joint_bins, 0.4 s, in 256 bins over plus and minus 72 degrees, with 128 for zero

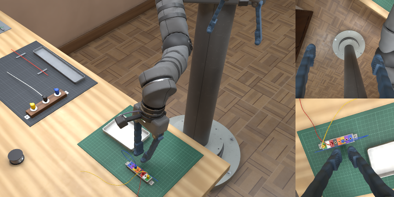R joints 47 -13 17 72 101 133 162, 664 -261 56, 13 -14 -98, -72 -69 0, 14. L joints 105 17 -82 105 -114 121 -152, 416 -12 313, 0 0 -100, -35 -94 0, 124. Camera 1276 -225 879, -72 -3 -70, -5 100 1

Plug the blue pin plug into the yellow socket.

130 123 127 139 103 151 106 82 128 128 128 128 128 128 128 255
